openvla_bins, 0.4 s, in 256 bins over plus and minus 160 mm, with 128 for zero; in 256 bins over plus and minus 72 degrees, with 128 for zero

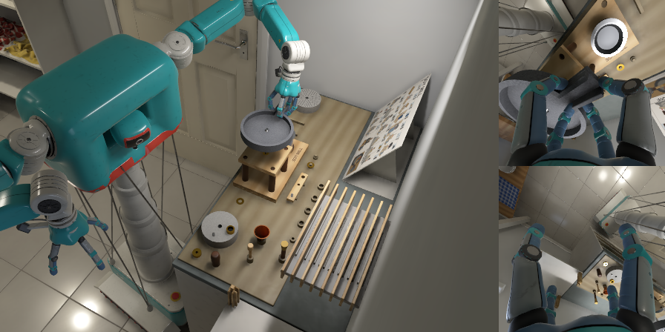R -392 190 1027, -1 65 76, 61 -60 52, 126, tips 0 -73 123, 72 0 123, 0 72 123, -72 0 123. L 113 -179 1489, -13 81 58, 42 -48 77, 48, tips 0 39 122, 35 0 122, 0 -21 122, -8 0 123. Base. Camera 1279, 1 -65 -76

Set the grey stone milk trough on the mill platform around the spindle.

128 128 128 128 128 128 255 128 128 128 128 128 128 128 128 128 128 128 128 128 136 137 128 128 128 66 128 128 128 128 128 128 128 128 128 128 128 128 128 128 128
